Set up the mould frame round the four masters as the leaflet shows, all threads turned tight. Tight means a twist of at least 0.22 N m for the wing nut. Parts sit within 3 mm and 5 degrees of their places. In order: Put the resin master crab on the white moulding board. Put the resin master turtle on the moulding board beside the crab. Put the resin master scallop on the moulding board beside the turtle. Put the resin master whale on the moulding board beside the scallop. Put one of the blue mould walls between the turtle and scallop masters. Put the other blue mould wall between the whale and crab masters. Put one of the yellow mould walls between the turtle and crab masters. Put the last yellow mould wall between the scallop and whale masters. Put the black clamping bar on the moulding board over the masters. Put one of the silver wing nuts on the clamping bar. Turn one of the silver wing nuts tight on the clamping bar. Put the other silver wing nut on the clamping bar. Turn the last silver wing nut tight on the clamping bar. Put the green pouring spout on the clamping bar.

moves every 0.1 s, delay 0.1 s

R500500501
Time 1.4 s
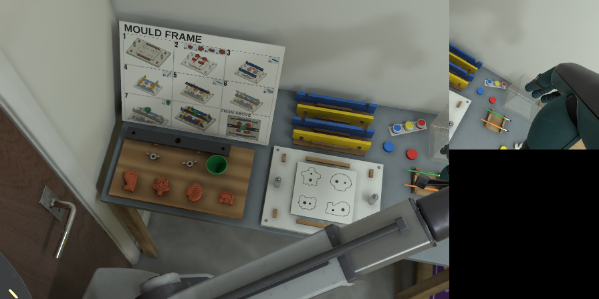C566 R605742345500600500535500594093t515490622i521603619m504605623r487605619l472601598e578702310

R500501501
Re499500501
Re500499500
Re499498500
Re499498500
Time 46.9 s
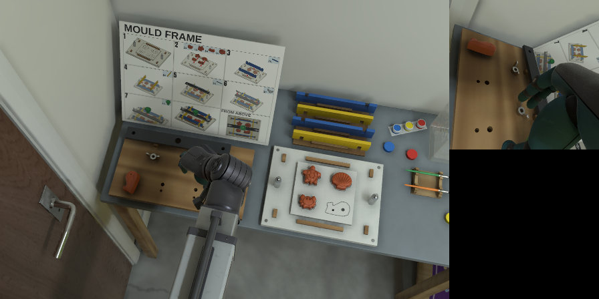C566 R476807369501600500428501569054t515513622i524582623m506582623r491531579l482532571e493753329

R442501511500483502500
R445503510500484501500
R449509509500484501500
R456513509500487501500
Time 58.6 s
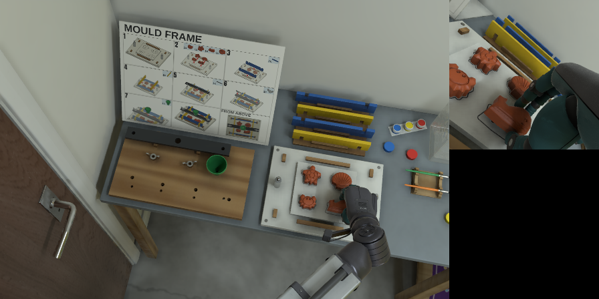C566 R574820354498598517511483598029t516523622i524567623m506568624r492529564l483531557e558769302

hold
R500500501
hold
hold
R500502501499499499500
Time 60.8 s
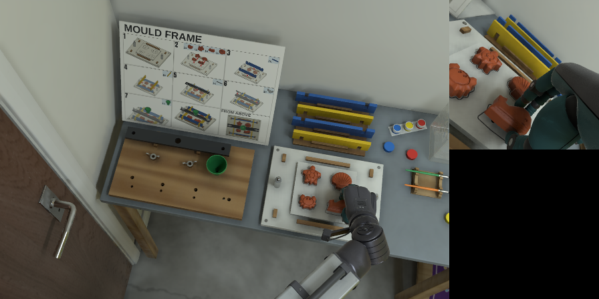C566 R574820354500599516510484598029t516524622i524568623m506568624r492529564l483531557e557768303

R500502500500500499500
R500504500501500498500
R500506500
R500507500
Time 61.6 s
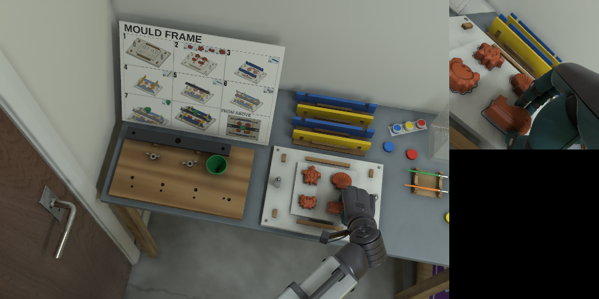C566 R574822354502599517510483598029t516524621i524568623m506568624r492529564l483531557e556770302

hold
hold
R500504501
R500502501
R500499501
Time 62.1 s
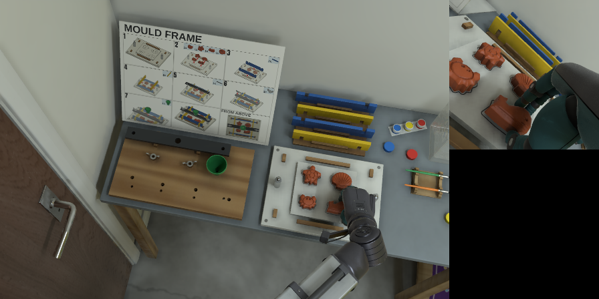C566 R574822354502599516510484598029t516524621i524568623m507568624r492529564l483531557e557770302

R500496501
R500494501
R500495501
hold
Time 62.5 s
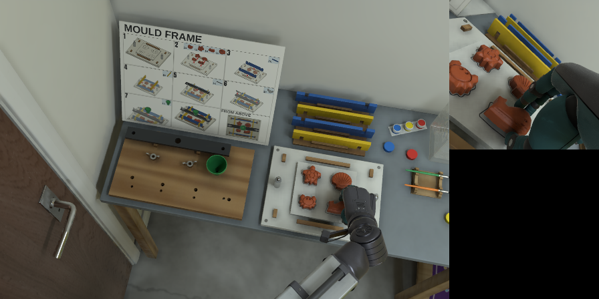C566 R574820354502599517509483598029t516523622i523567623m507567624r492529564l483531557e556769302

hold
hold
R500501502497500501500
R500503503494501502500
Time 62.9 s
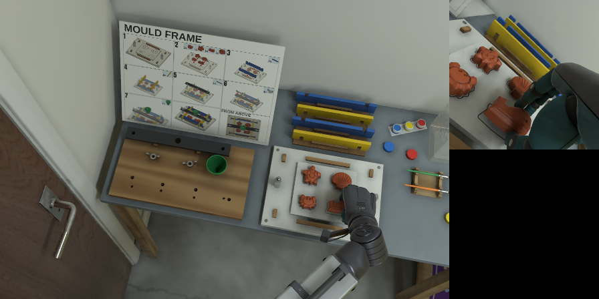C566 R574820354502599516509484598029t516523622i523567623m507567624r492529564l483531557e556769302

R501505503494501501500
R501505502495500501500
R500504501
R500504501
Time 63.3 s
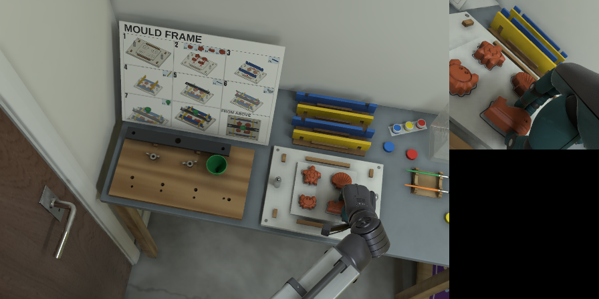C566 R574822354499600508510492599029t516523622i523567623m507567624r492529564l483531557e557768306

hold
hold
Rt501512497i499495499m500494498
R500501501t501500500i500499500m500499500r500500501l500500501
Rt500499500i500501500m500501500r500500501l499500500
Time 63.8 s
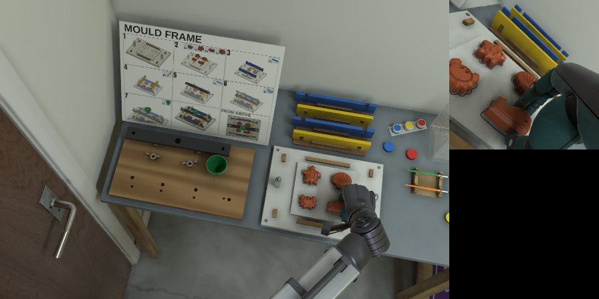C566 R574822354499600508510492599030t516523622i523567623m507568624r492529564l483531557e557768306

Rt500499500r500500499l501500500
Rt500499500i500501500m500501500r500500499l501500500
Rt500499500
Rt500495500i500505500m500505499r500500501l500500501
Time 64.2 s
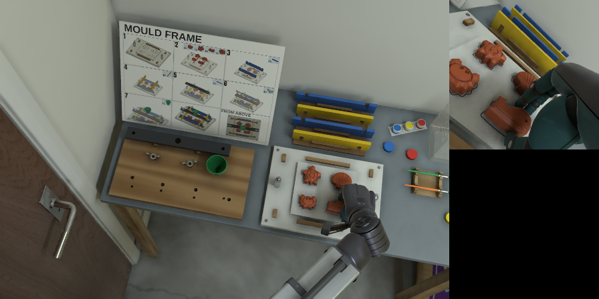C566 R574822355499600508510492599033t516521622i524569623m507570624r492529565l483531557e557768306

Rt499491500i500511499m500510499r500500505l500500502
Rt499490500i500509499m500508499r499499506l500500508
Rt499491500i500505500r499501508l500499508
Rt499493500r499501505l500500507
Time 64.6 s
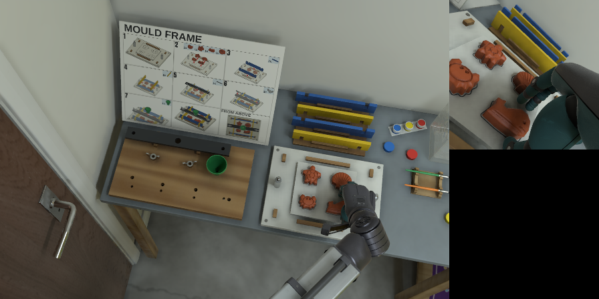C566 R574822355499600508510492599048t516516622i524579623m507578623r492528570l483531561e557768306

R501499500i500499500r500501503
R501496501i500499500r500501503l500501503
R500489503t500501501
R500482507t500505500r500501502l500501503
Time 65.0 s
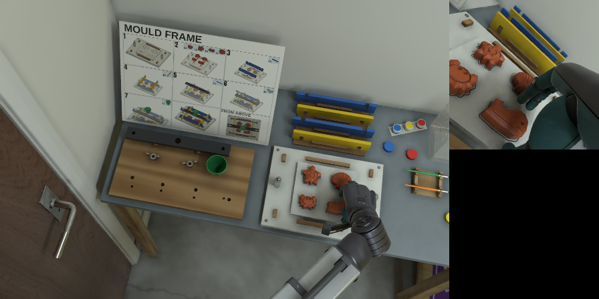C566 R574821355499600508510492599053t515510622i524578623m507579623r492530576l483531567e558768306

R500478517t500506500m500499500
R500478528500501500500t500505500r500501501l500501502
R501483540500502500500l500501502
R502490548501502499500
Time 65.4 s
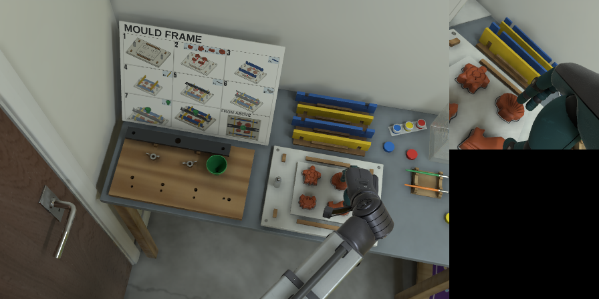C566 R574811364500600508511492599047t515516622i524578623m507578623r492531578l482532569e558760312

R501496553501502499500
R501499553501502500500
R502500553501502500500
R502500553501502499500
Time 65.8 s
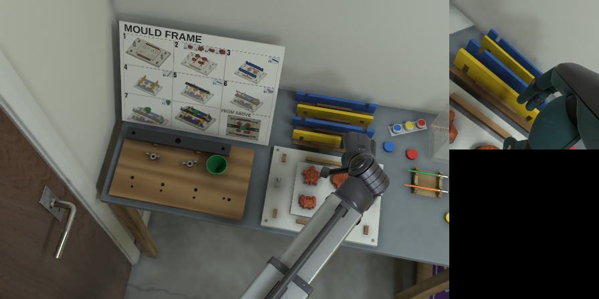C566 R575810387500600508514492599046t515517622i524578623m507578623r492532578l482532570e559758333

R501500553501502499500
R501500553502502499500
R501503550502502499500
R501506545501502499500
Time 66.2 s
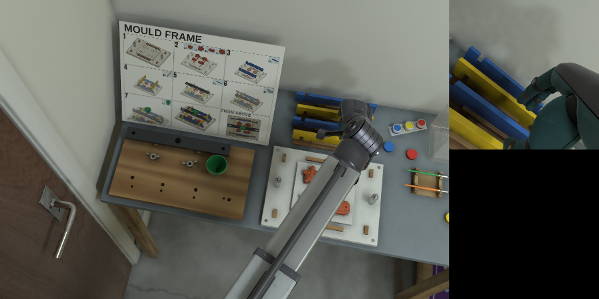C566 R575810410501600509517490598046t515517622i524578623m507578623r492532578l482532570e560759354

R501508534501502500500
R501508521
R500505510
R500502503
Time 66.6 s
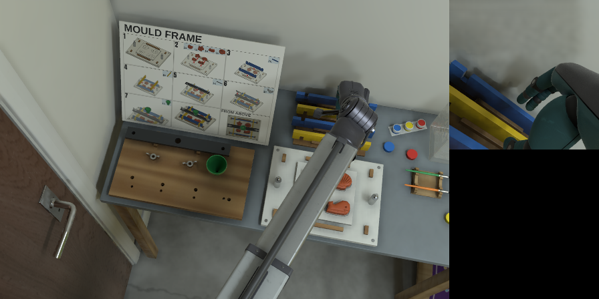C566 R575813423502600510519490598046t515517622i524578623m507578623r492532578l482532570e560762369

hold
hold
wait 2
Rt506510500i497492500m497492501r500496492l501497494
Rt506520500
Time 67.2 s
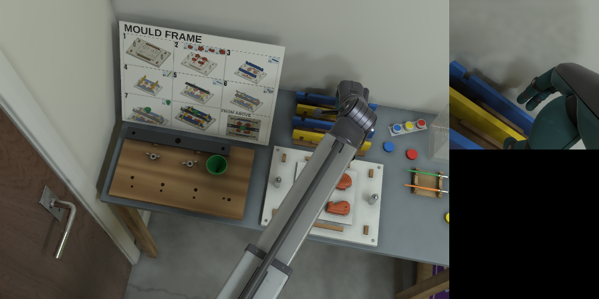C566 R575813423502599510519490598046t515517622i524578623m507578623r492531578l482532570e560762369

Rm498486496r500496493
Rm500486495r500498495
Rm501486495
Rm501487494
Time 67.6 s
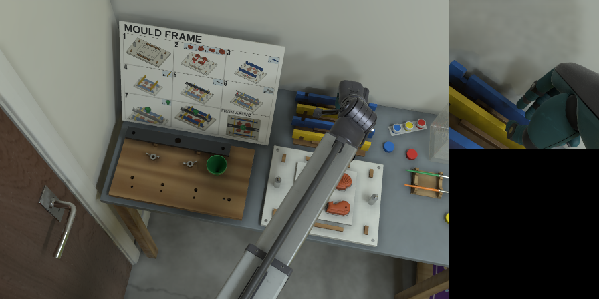C566 R575813423502599510519490598015t521536622i521570623m504561620r492527571l483529563e560762369

Rm501487493
Rm500488492
Rm500489492
Rm499489491
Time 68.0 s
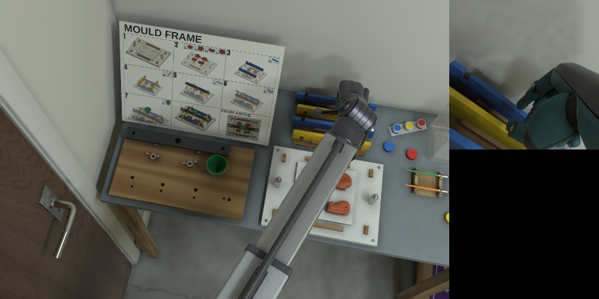C566 R575813423502599510519490598006t521537622i521570623m505545611r492527570l483529563e560762369

Rm499490490
Rm500491490
R500500501m501494493
R501502507m501495493
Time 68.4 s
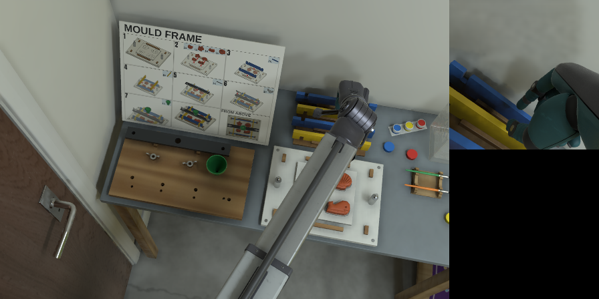C566 R575813423502599510519490598000t521537622i521570623m505533600r492527570l483529563e560762369

R502504513500500499500m501495493
R503508516m500496493
R503512515m500497494
R503515510
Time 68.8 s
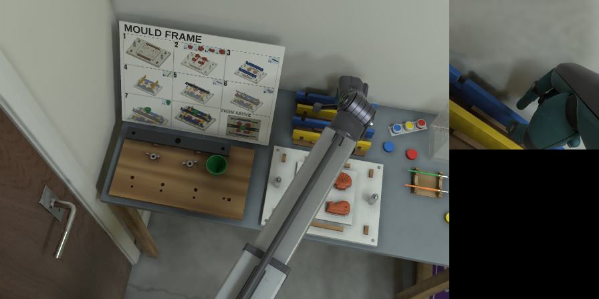C566 R576816429503599510519489598000t521537622i521570623m505528592r492527570l483529563e561764374

R501517504m500499496
R500514501
R500510500m500500497
R500505500i501502500m500500497
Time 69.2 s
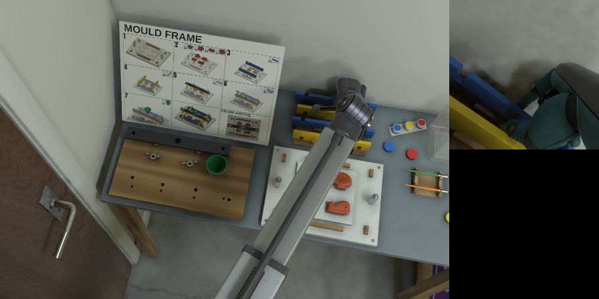C566 R577822430503599510519489598000t521537622i521569623m505527588r492527570l483529563e561770376

Ri501502500m500500497
Rm500500497
Ri500503500m500500497
Rt501510497i500502500m500500497
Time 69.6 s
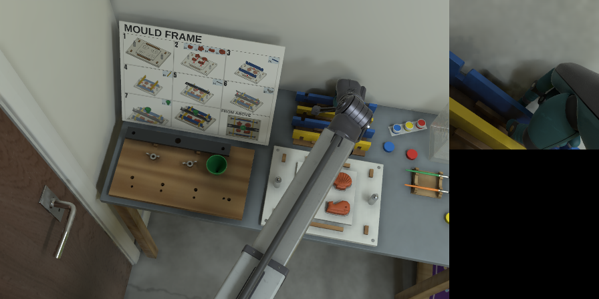C566 R577823430503599511519489598000t521537622i521570623m505527584r492527570l483529563e561771376

Ri500496500m500500497
Rm500500497
R501500501500500500500m500500497
Rt500503499m500500497
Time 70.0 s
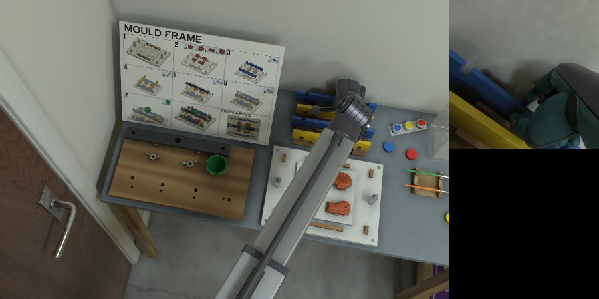C566 R577823430503599511519489598000t522545620i521567623m505527581r492527570l483529563e561771376

R500500500t499504498i500498500m500501497
Rt499506498i500497500m500501497
Rt499507497m500501497
Rt500507497m500501497
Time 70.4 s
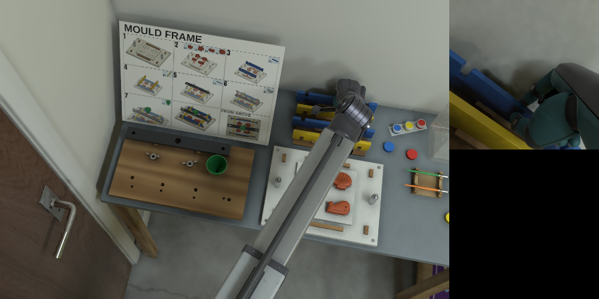C566 R577823430503599511519489598000t521546620i522567623m505528578r492527570l483529563e561771376

Rt502507496m500500496
Rm500500498
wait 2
R500497500
R500493500
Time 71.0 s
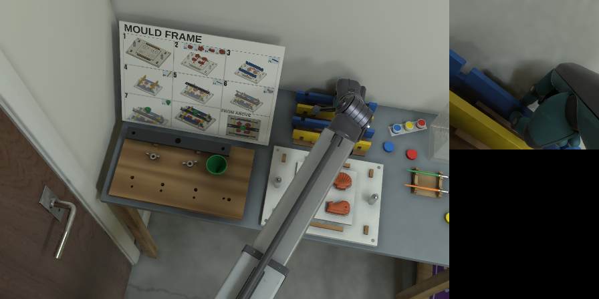C566 R577823430503599511519489598000t522547619i522568623m505529574r492527570l483529563e562771376

R500486501
R500478500
R499472496
R498471491501500500500
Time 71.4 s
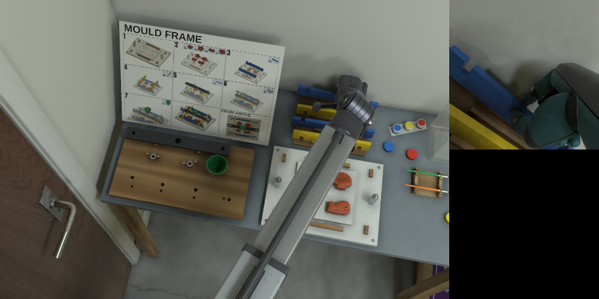C566 R577817430503599511519489598000t523547619i522568623m505529574r492527570l483529563e561766376

R496476480502500500500
R494484469502500500500
R493491460503499499500
R491497455504499499500
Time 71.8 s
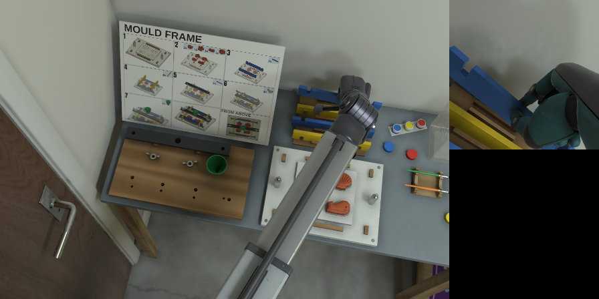C566 R575807422503599513519487597000t523547619i522568623m505529574r492527570l483529563e559758366

R491500452504499500500
R491501452503499500500
R491502453503499499500
R492504455503499499500
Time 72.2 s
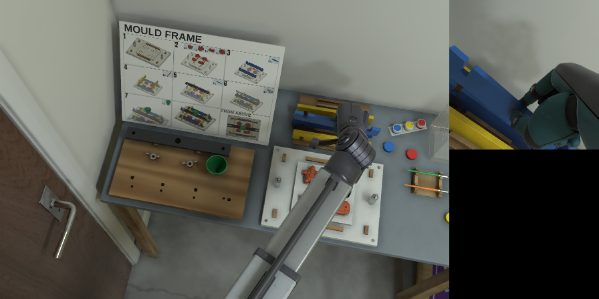C566 R571806401504598519517480596000t523547619i522568623m505529574r492527570l483529563e554758344

R493509461503500500500
R495515470502500500500
R497519483
R499520493
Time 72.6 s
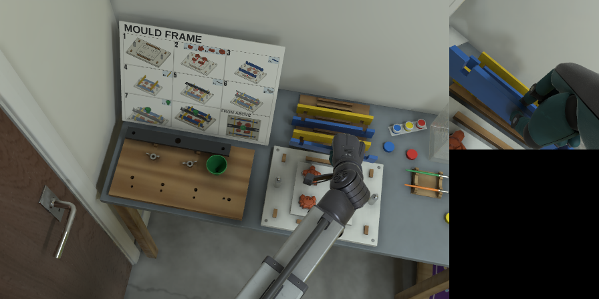C566 R568809384505597524517475595000t523547619i522568623m505529574r492527570l483529563e550763326

R500517498
R500511500
R500505500
hold
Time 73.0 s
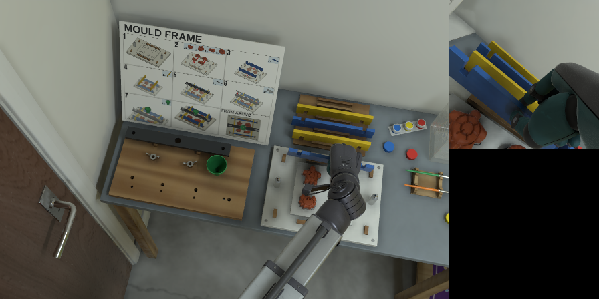C566 R568817382505597524517475595000t523547619i522568623m505529574r492527570l483529563e549769324

hold
hold
R500501501500499499500
R500502500499499498500
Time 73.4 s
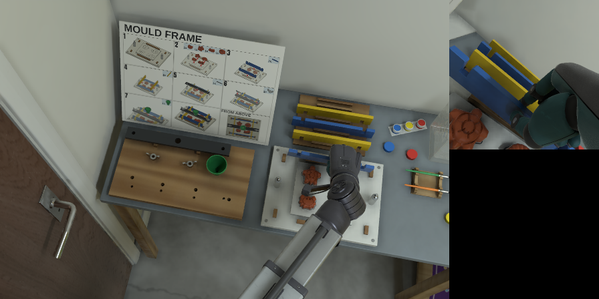C566 R568817382505597524516475596000t523547619i522568623m505529574r492527570l483529563e549769324

R499502500498499498500
R499501500499499498500
R500502500499499499500
R500503500
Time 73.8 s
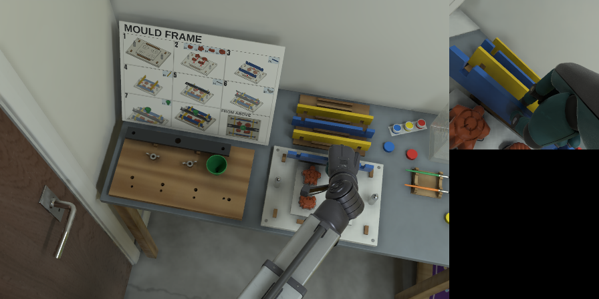C566 R568818382508597523514476596000t523547619i522568623m505529574r492527570l483529563e549769324

R500503500
hold
R500501498
R500501497
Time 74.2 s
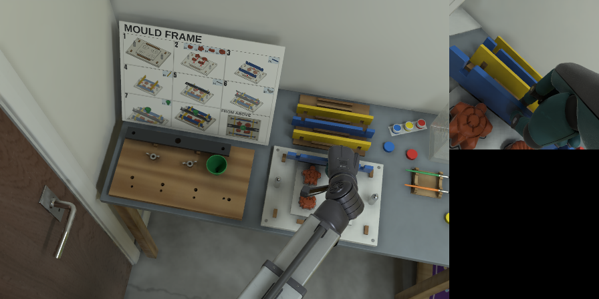C566 R568819381508597522514477596000t523547619i522568623m505529574r492527570l483529563e549770324

R500501499498500500500
R500501502496500501500
R499501504496500501500
R498501504496500501500
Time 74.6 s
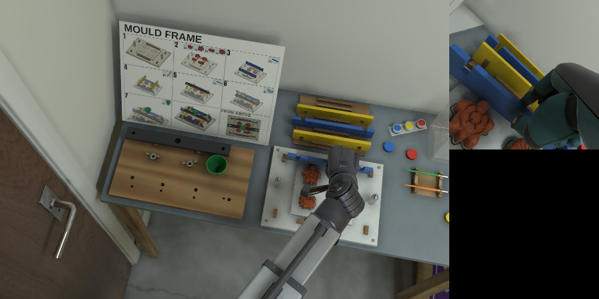C566 R568819381507598519514481597000t523547618i522568623m505529574r492527570l483529563e549769325

R499501503495500501500
R500502503494500501500
R501502503495500501500
R501502503497500501500
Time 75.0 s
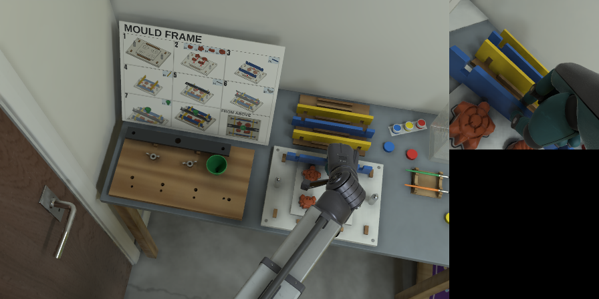C566 R567820382506599511514488598000t523547618i522568623m505529574r492527570l483529563e550768329

R501501501498500500500
hold
R500500501
hold
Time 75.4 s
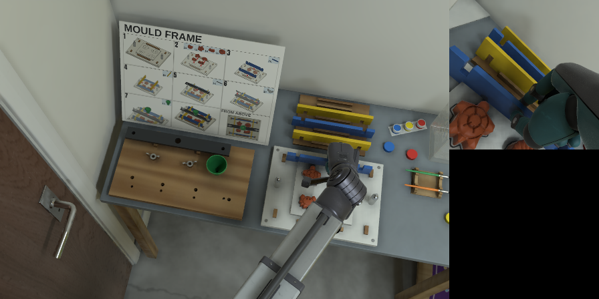C566 R568821382506599509514491599000t523547618i522568623m505529574r492527570l483529563e550767330

Rt500490503i499504500
Rt502483504i498504500
Rt503481505i498504500
Rt499488503i500504500
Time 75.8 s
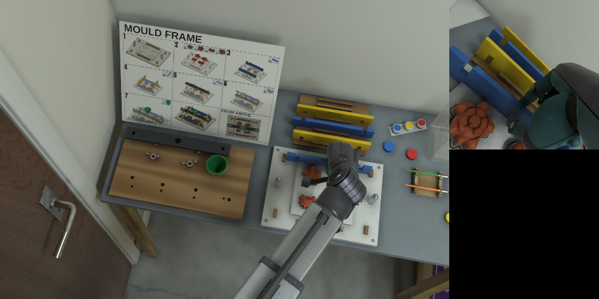C566 R568820382506599509514491599000t524537621i520571623m505529574r492527570l483529563e550767331

Rt497499501i501501500
Rt496504499
Ri501498500
Rt499503499
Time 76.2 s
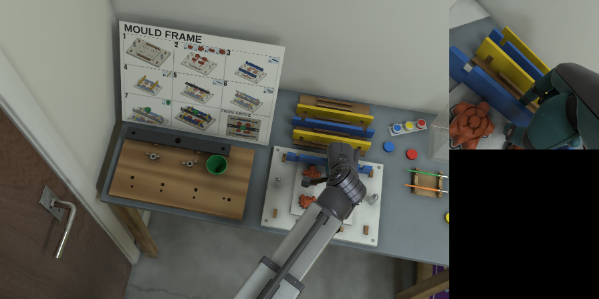C566 R568821382506599509514491599003t521533623i521572624m505529574r492527570l483529563e550768331

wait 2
R500498500
R500495500
R500488502
R501482505
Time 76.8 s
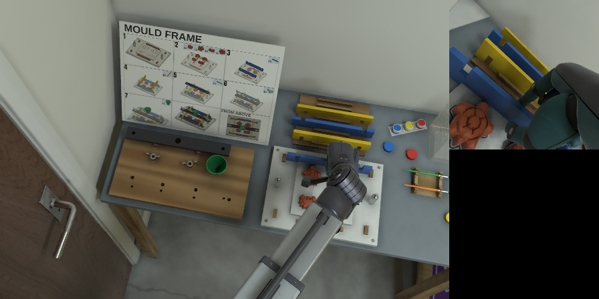C566 R568819382506599509514491599001t521534622i521571624m505529574r492527570l483529563e550767330

R503480513499501501500
R505482524498501502500
R508488537497501502500
R510496546496502502500
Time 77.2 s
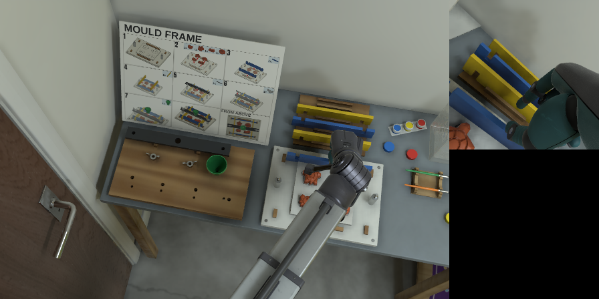C566 R569811388504600507515492599001t521534622i521571624m505529574r492527570l483529563e552759337

R509504547496502503500
R508511542497502502500
R506513531498502501500
R504511519
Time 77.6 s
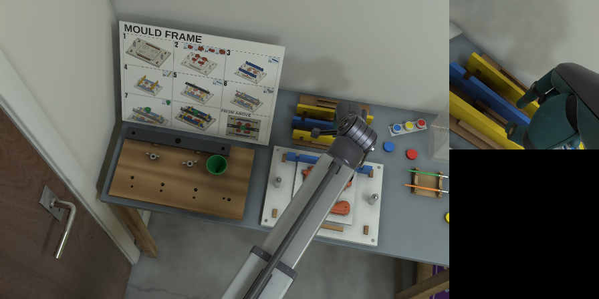C566 R572812407501600501518499598001t521534622i521571624m505529574r492527570l483529563e557759358

R502506508
R500502502500500500500
hold
hold
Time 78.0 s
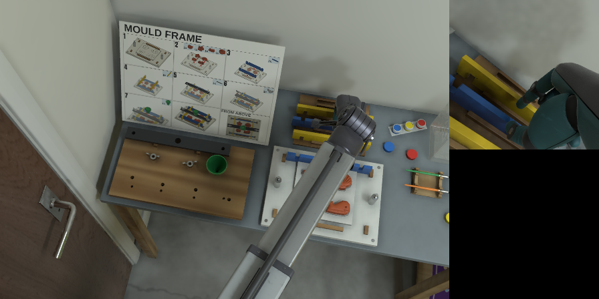C566 R573816412500600500519500598001t521534622i521571624m505529574r492527570l483529563e559762363

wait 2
R500503500
R500508499501500500500
R500512499
R500513500
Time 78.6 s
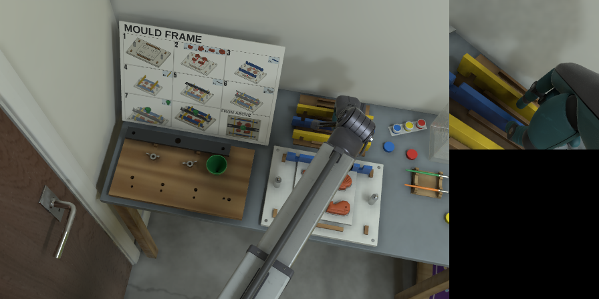C566 R573817412500600500519500598001t521534622i521571624m505529574r492527570l483529563e558763363

R501511501
R501508500
R500504500
hold
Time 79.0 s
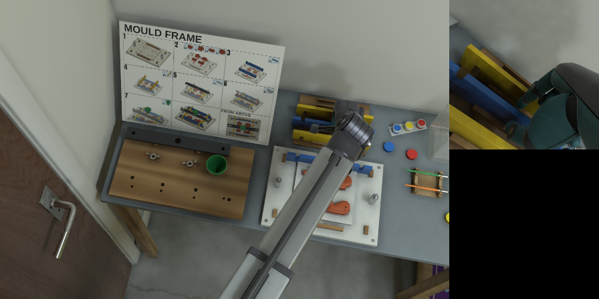C566 R573822412500600501519499598001t521534622i521571624m505529574r492527570l483529563e559767363

hold
hold
Rt500507500i500496500
Ri501492499
Ri500491499
